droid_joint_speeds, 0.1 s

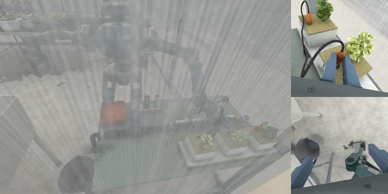R joints 97 129 -92 126 -91 96 -93, 169 -520 129, 0 0 -100, -100 0 0, 110. L joints 91 54 -116 62 -146 60 99, 620 618 127, 44 76 -47, 87 -50 0, 13. Torso joints 356. Base. Camera 1039 164 644, -77 4 -63, 1 100 6

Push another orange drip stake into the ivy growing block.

[0.00, 0.01, 0.01, 0.00, 0.00, 0.00, -0.01, 0.00, -0.13, -0.04, 0.00, -0.09, -0.05, -0.08, 0.10, 1.00, -0.002, 0.000, 0.000, 0.00]
